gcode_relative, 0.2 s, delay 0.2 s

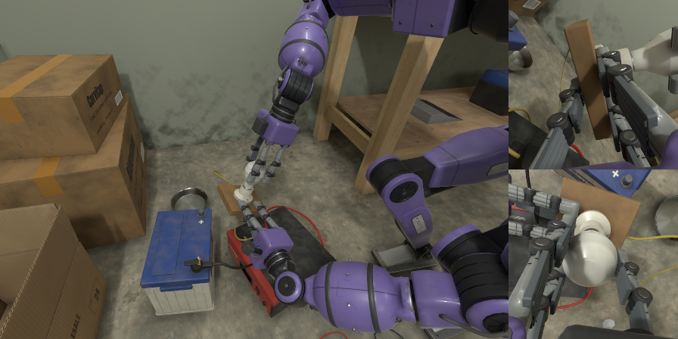R 518 -278 358, 41 9 -91, 25 -97 2, 50. L 548 -221 257, 18 -98 1, -40 -6 91, 20. Camera 667 258 806, -21 -75 -63, -97 24 3

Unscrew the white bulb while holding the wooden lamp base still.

T1 G91 G1 X0.5 Y0.6 Z-0.1 A-9.4 B0.1 C21.1 S41.6
T2 G91 G1 X0.0 Y0.0 Z0.0 A0.0 B0.0 C0.0 S0.0
